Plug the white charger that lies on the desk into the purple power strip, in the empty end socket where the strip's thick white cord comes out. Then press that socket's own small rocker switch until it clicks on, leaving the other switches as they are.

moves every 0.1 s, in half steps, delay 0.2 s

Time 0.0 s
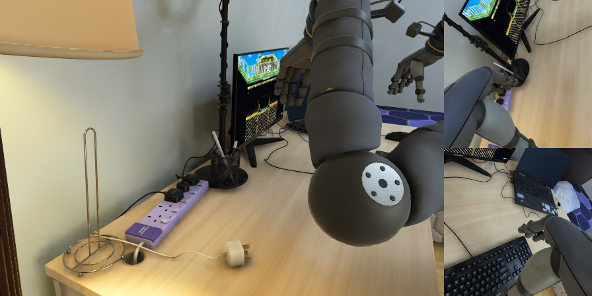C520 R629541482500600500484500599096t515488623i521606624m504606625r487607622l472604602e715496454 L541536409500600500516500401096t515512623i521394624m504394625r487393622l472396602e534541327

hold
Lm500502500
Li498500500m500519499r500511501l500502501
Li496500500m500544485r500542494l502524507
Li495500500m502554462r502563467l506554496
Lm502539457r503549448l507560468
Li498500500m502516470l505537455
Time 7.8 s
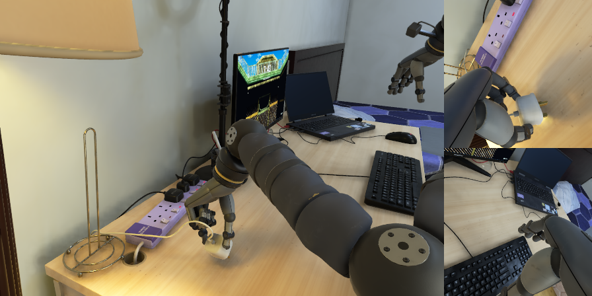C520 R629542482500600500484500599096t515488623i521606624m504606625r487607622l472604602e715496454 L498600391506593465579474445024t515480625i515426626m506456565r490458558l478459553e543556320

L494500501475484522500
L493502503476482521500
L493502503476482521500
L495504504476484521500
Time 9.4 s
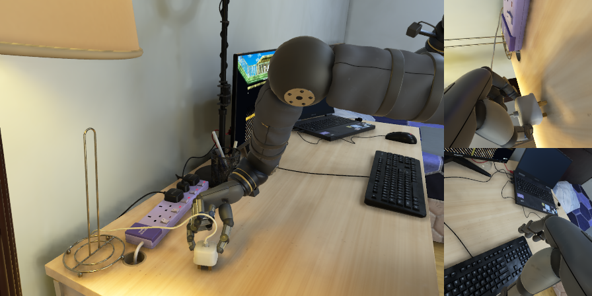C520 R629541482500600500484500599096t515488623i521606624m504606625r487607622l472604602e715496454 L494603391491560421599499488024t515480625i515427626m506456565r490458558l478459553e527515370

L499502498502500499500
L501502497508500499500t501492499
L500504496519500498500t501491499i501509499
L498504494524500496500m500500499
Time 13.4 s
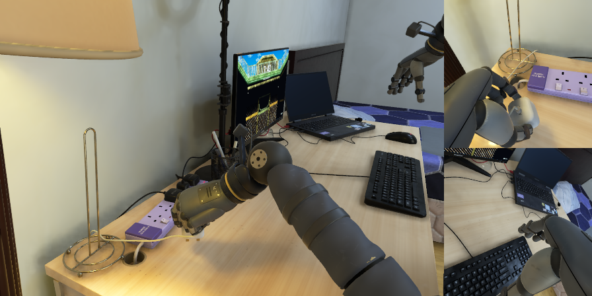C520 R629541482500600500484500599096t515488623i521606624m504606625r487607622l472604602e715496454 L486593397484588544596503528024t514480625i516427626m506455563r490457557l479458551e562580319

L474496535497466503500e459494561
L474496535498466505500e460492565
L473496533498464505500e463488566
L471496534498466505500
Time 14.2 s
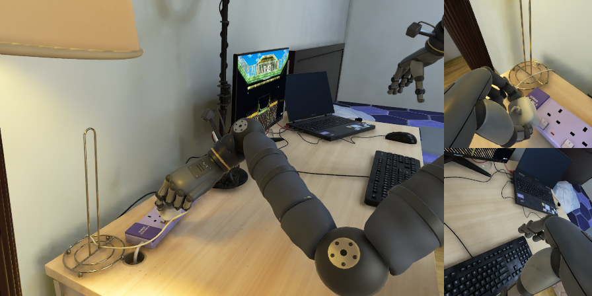C520 R629541482500600500484500599096t515488623i521606624m504606625r487607622l472604602e715496454 L473591412459588525568511573024t514480625i516427626m506455563r490457557l479458551e545576347

L473502533498468505500
L477506532500470504500
L481508528500474504500
L483506522500478504500
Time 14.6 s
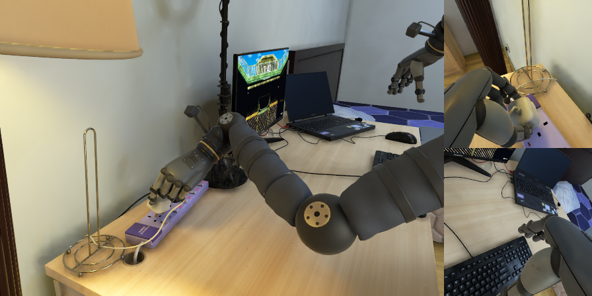C520 R629542482500600500484500599096t515488623i521606624m504606625r487607622l472604602e715496454 L466592419451586510544514589024t514480625i516427626m506455563r490457557l479458551e542572370

L487504514500484504500
L493504509499490503500
L498502505501494502500
hold
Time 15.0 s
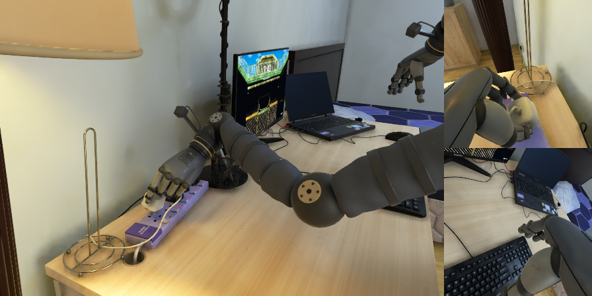C520 R629542483500600500484500599096t515488623i521606624m504606625r487607622l472604602e715496454 L463593422448585504532516593024t514480625i516427626m506455563r490457557l479458551e543570379

L500500500
hold
L500500500499500498500
L503502501495498489500
L503504503492494482500
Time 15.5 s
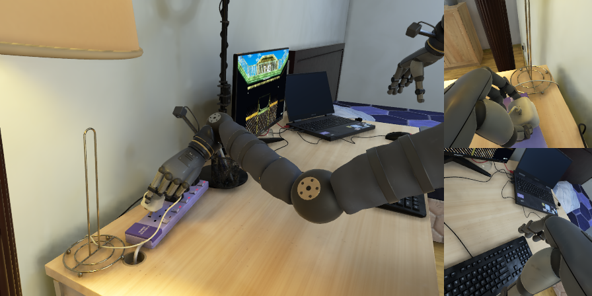C520 R629542482500600500484500599096t515488623i521606624m504606625r487607622l472604602e715496454 L463593423447585503530516594024t514480625i516427626m506455563r490457557l479458551e543569382

L502504504494496485500
L501506502
L502508499
L501508497
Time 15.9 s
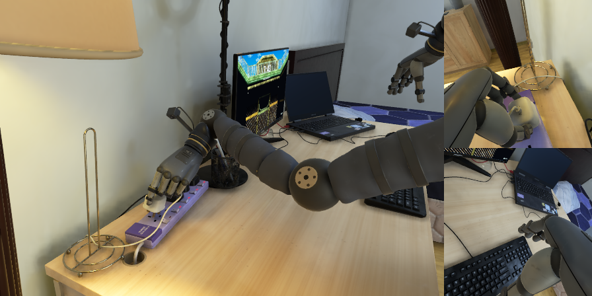C520 R629542483500600500484500599096t515488623i521606624m504606625r487607622l472604602e715496454 L463595423456590498530517594024t514480625i516427626m506455563r490457557l479458551e543566386

L500508500
L503506501
L505504502
L505504502
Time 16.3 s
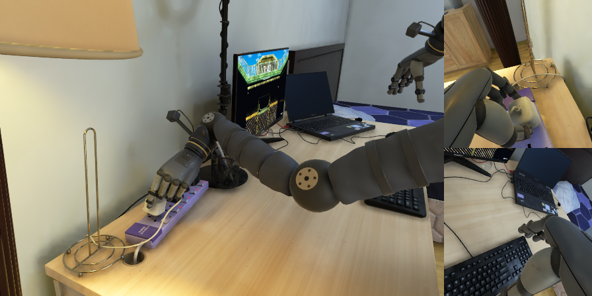C520 R629542482500600500484500599096t515488623i521606624m504606625r487607622l472604602e715496454 L463596423455589498530517594024t515480625i516427626m506455563r490457557l479458551e543567386

L503504503501500497500
L503504501503500497500
L502500499508500494500
L499500498511500491500
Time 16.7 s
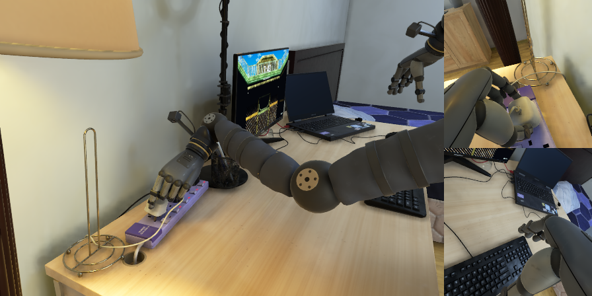C520 R629542482500600500484500599096t515488623i521606624m504606625r487607622l472604602e715496454 L464597423457590499530516594024t515479625i516427626m506455563r490457557l479458551e544567386

L495502493515498489500
L494504492517496488500
R500500500 L495506493511494491500
L495504498506494493500
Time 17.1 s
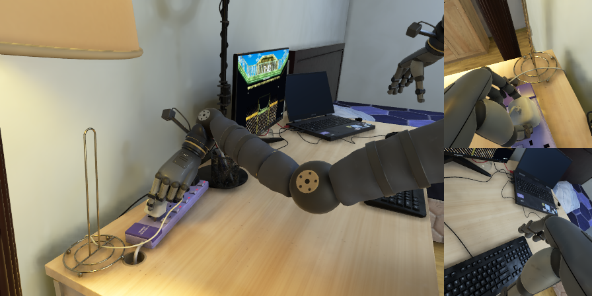C520 R629542482500600500484500599096t515488623i521606624m504606625r487607622l472604602e715496454 L464597422463593507529504596024t515479625i516427626m506455563r490457557l479458551e543567385

L496504500501492491500
L494504501498492490500
L492506501495498489500
L492508501495504489500
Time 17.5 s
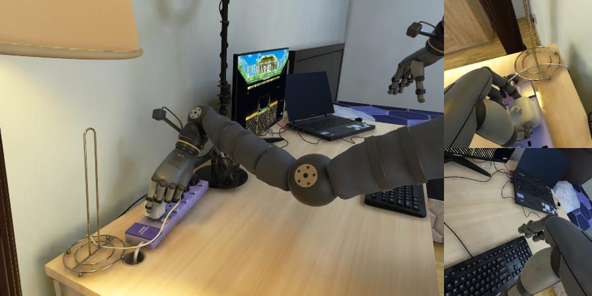C520 R629541482500600500484500599096t515488623i521606624m504606625r487607622l472604602e715496454 L463597422469595507524500597024t514479625i516427626m506455563r490457557l479458551e542563389

L492508501496504491500
L494508501499504492500
L497508499499502494500
hold
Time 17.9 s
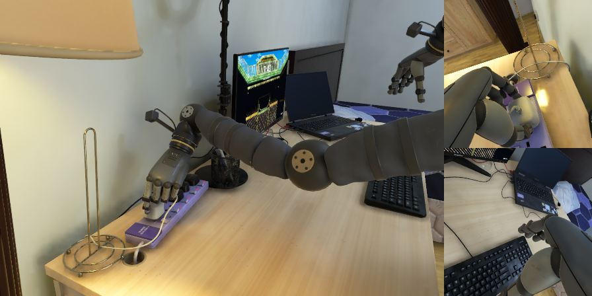C520 R629541482500600500484500599096t515488623i521606624m504606625r487607622l472604602e715496454 L461598422476597506527501596024t515479625i516427626m506455563r490457557l479458551e541558392

hold
hold
L498514501t502476494i502524494
L498522501t504464488i504535487m500501501
L500524500t504460484i505540483
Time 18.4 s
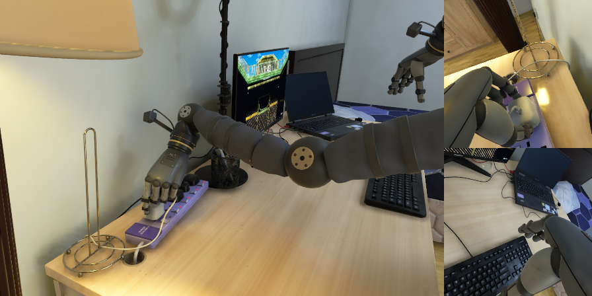C520 R629541482500600500484500599096t515488623i521606624m504606625r487607622l472604602e715496454 L461599422477597506527500596024t515480625i516427626m506455563r490457557l479458551e541558392

L500530500t504459484m501500500
L500536500
L500542500r500499499
L500544500
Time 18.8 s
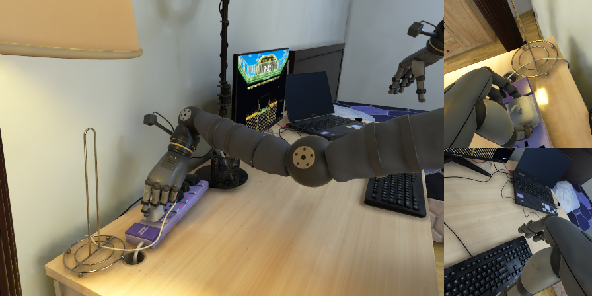C520 R630541482499600500484500599096t515488623i521606624m504606625r487607622l472604602e715496454 L461600422476597506527500596023t515479624i517427626m506455564r490457557l479458551e541558393

L500548500
L498550501
hold
hold
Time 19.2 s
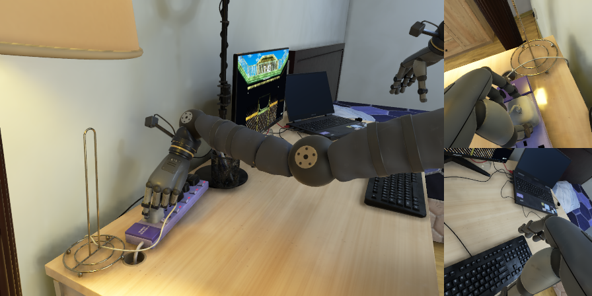C520 R631541482499600500484500599096t515488623i521606624m504606625r487607622l472604602e715496454 L461602422475596507527500596023t515479624i517428625m507455563r490457556l479458551e542558393

L498538501t504461486i504538485m499500499
L498526501t503464488i503535488
L500516500t503466489i503533489
L502506499t503468490i504532490
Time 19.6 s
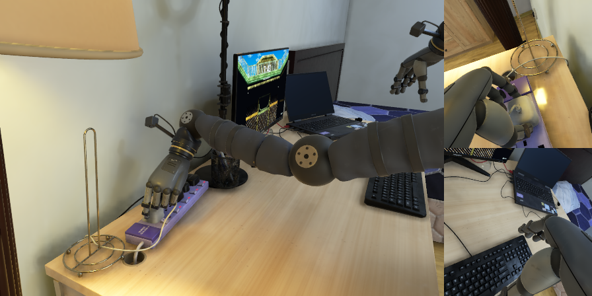C520 R630541482499600500484500599096t515488623i521606624m504606625r487607622l472604602e715496454 L461602423475597507527500596023t515479624i516427625m507455563r490457556l479458551e542558393

L502500499t504469490i505531490
L501496497t504470491i505530491
L501496497
hold
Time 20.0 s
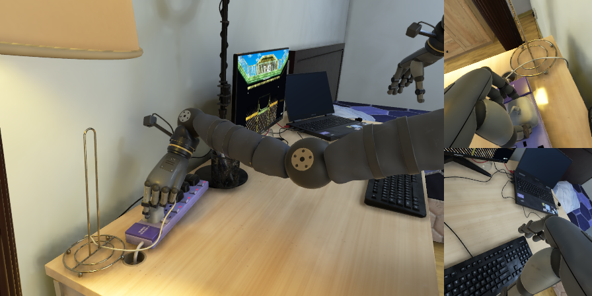C520 R629542482500600500484500599096t515488623i521606624m504606625r487607622l472604602e715496454 L461601423477597506527501596023t514479624i515427625m506455562r490457556l479458551e541558393

Lt504471491i504529491
L502496499t503471492
hold
hold
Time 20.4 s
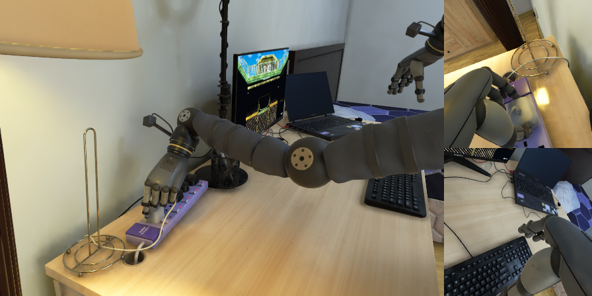C520 R629541482500600500484500599096t515488623i521606624m504606625r487607622l472604602e715496454 L461601422477597506527501596023t514479624i515427625m506455562r490457556l479458551e541558393

hold
L500498500t503474493i503525493m500500501r500500501
Lt502487497i501513497m500501505r500501502l500501501
Lt501502500i500498500m500503508r500501505l500501504
Lt501507500i500493500m500501507r500502505l500502505
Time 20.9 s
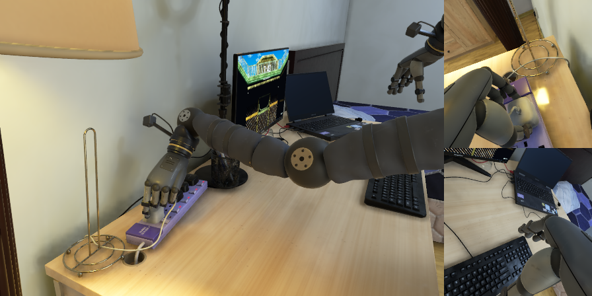C520 R629541482500600500484500599096t515488623i521606624m504606625r487607622l472604602e715496454 L461601422477597506527501596023t514480624i515427625m506455563r490457556l479458551e541558393

Lt501507500i500492500m500500506
Lm500499505r500500502
Lt500502500i500498500r500500502l500500502
L506494498t500503500i500498500m500500501
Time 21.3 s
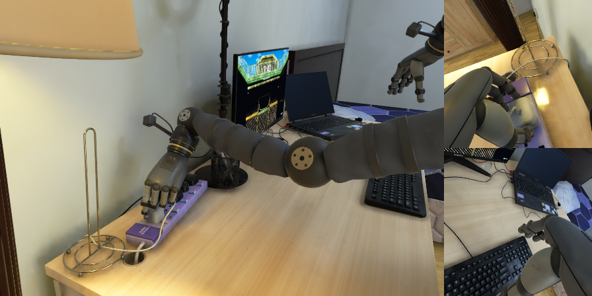C520 R629541482500600500484500599096t515488623i521606624m504606625r487607622l472604602e715496454 L461601422477597506527501596031t515485624i515421625m506457571r490459562l478460556e541558393

L514478496499502503500t500502500r500500502l500500502
L525474492497506508500r500500502e497534458
L539482485493512514500e500550435
L536496473490516517500r500501501l501500501
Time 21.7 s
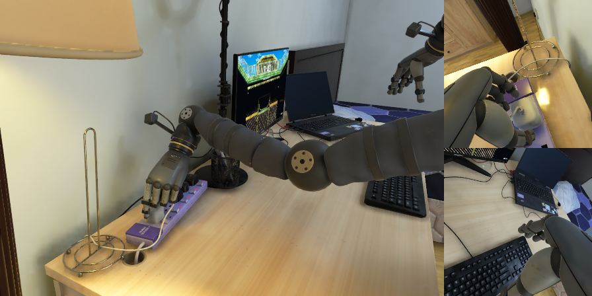C520 R629542482500600500484500599096t515488623i521606624m504606625r487607622l472604602e715496454 L462599422476597506528501596037t515489624i515418625m506457574r490459564l478460558e541560391

L514504461490518517500r500501501
L494504457489516515500
L485504461491514515500l500501501
L487506471494510511500
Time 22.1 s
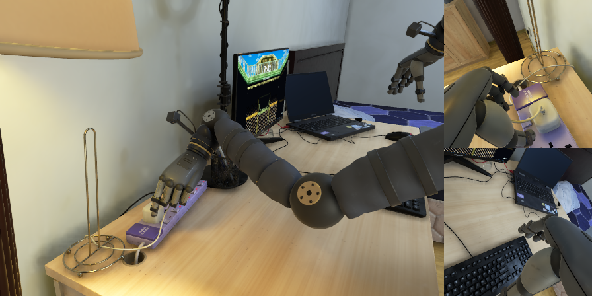C520 R629541482500600500484500599096t515488623i521606624m504606625r487607622l472604602e715496454 L468597416465594503537511592037t515489624i515417625m506457574r490460566l479460559e542570375

L491512484496506506500
L493512494
hold
L499502498
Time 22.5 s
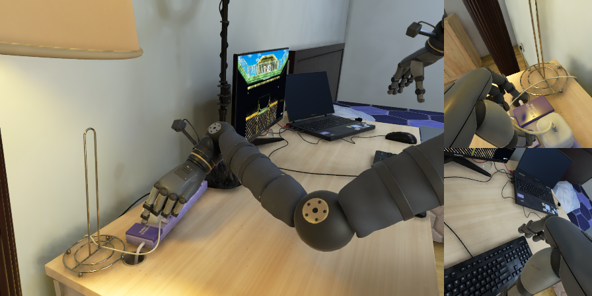C520 R629541482500600500484500599096t515488623i521606624m504606625r487607622l472604602e715496454 L465599410457590501544519588037t515489624i515417625m506457574r490460566l479461560e542572366

hold
hold
L497504503
L493508505
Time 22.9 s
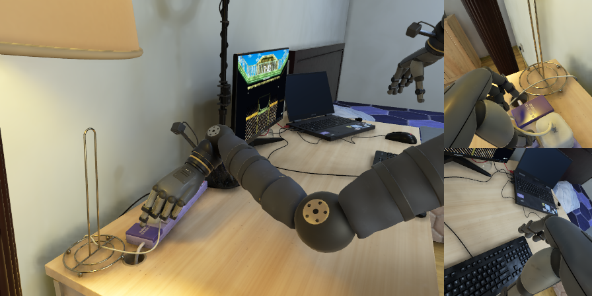C520 R629541482500600500484500599096t515488623i521606624m504606625r487607622l472604602e715496454 L465599410457590501543519588037t515489624i515417625m506457574r490460566l479461560e542572366

L493508505
L496508502
L500512500t501500500
L500516500
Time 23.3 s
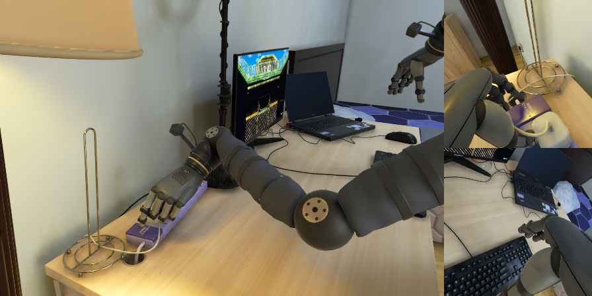C520 R629541482500600500484500599096t515488623i521606624m504606625r487607622l472604602e715496454 L464600410457590501543519588037t514489624i515417625m506457574r490460566l479461560e542572367

L498520501
L497528499t501501500
L497534499
L496538500
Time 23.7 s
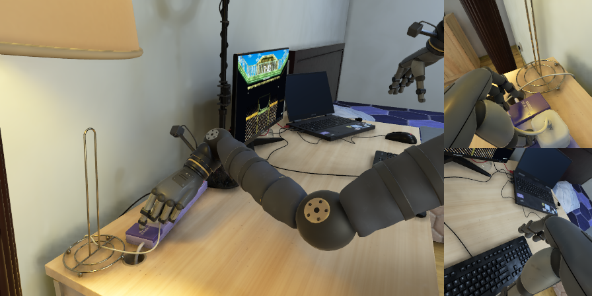C520 R630541482499600500484500599096t515488623i521606624m504606625r487607622l472604602e715496454 L464601411457590502544519588036t515488624i515417625m506457574r490460566l479461560e542573367

Lt499503501
hold
L494534501t497504501
Lt497505501
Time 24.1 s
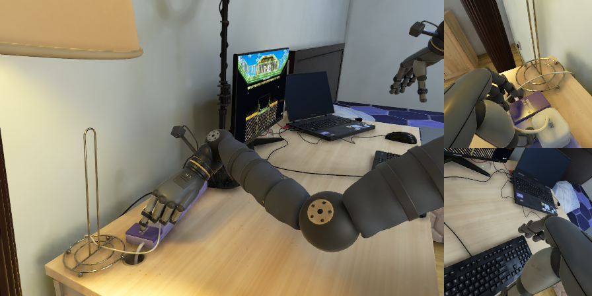C520 R630541482499600500484500599096t515488623i521606624m504606625r487607622l472604602e715496454 L464602411457590504544517588035t517487624i515417625m506457574r490460566l479461560e543574367

hold
L493524499t496506501
L493514499t496507501
L496506500t495507501
L498496501t496508500i501498500
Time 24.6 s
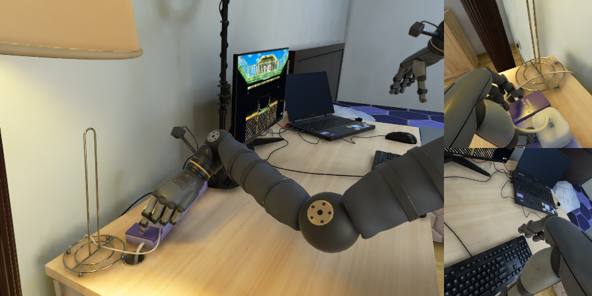C520 R630541482499600500484500599096t515488623i521606624m504606625r487607622l472604602e715496454 L464602410457590504544517588036t517488624i515417625m506457574r490460566l479461560e542573367

L508480499
L520460496t497511499i500494500
L539444494501500506500t501505499i500494500e494494472
L554440494502500510500t502503500i500493500
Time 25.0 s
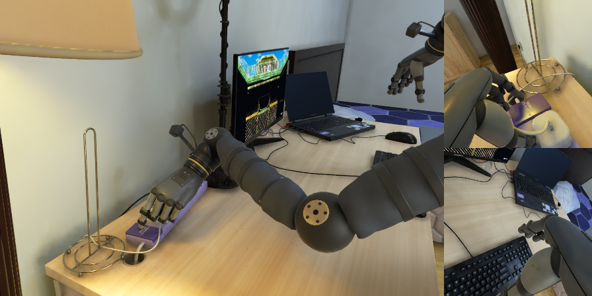C520 R629542482500600500484500599096t515488623i521606624m504606625r487607622l472604602e715496454 L464600410458591502544519588043t513495625i515416625m506457574r490460566l479461560e542573367

L557448502504500514500i500494500e508514479
L553460508505500517500t502502500i500495500e539548509
L543474508506500513500t501502500i500497500e550558524
L530482504504498509500e538542523
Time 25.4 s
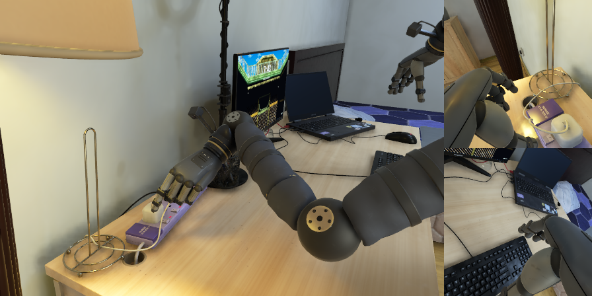C520 R629541482500600500484500599096t515488623i521606624m504606625r487607622l472604602e715496454 L474588410451587504543520588053t514500624i515408625m506457574r490460566l479461560e542574361

L516490502i500499500e521520513
hold
L500500500
hold
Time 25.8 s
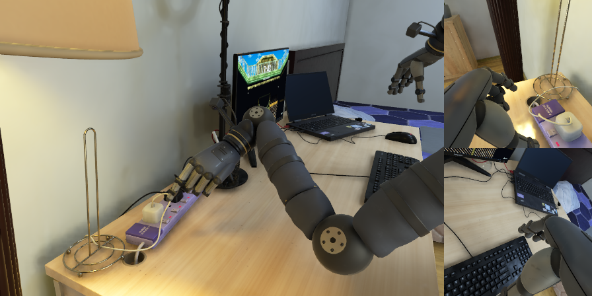C520 R629541482500600500484500599096t515488623i521606624m504606625r487607622l472604602e715496454 L481583411445583506541520589057t515502624i515404625m506457574r490460566l479461560e550583365

hold
hold
hold
hold
